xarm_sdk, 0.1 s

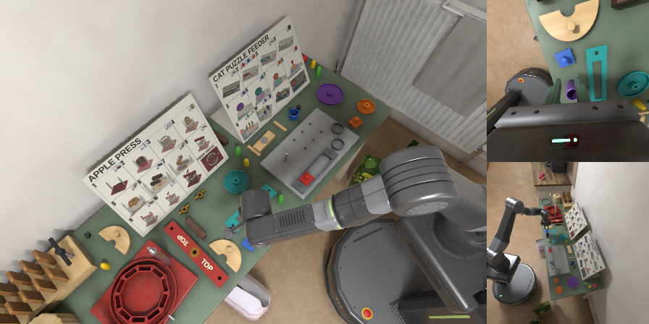R 320 552 98, 0 0 -100, 97 25 0, 27. Base. Camera 90 665 1068, 43 -16 -89, -40 -91 -3
arm.set_servo_cartesian([319.9, 552.3, 98.2, -179.9, 0.2, 104.4])
arm.set_gripper_position(205)
base.move(0.0, 0.0, 0.0)

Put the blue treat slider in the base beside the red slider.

arm.set_servo_cartesian([309.4, 576.2, 87.4, -180.2, -0.1, 107.0])
